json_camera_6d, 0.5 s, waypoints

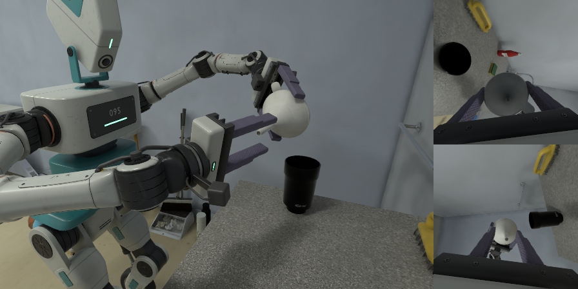R 92 -19 517, 74 -27 61, -14 83 54, 58. L 157 -64 605, 13 68 -72, 26 -73 -63, 110. Camera 1342, 1 -93 -36
{"right": {"position": [0.092, -0.019, 0.517], "rotation": [0.652, 0.491, -0.577, -0.140, 0.827, 0.545], "gripper": 0.058}, "left": {"position": [0.157, -0.064, 0.605], "rotation": [0.957, 0.107, 0.268, 0.259, -0.728, -0.635], "gripper": 0.110}}

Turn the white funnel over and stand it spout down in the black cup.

{"right": {"position": [0.066, -0.005, 0.486], "rotation": [0.654, 0.491, -0.576, -0.143, 0.827, 0.543], "gripper": 0.058}, "left": {"position": [0.174, -0.071, 0.621], "rotation": [0.986, -0.133, 0.098, -0.001, -0.601, -0.799], "gripper": 0.107}}
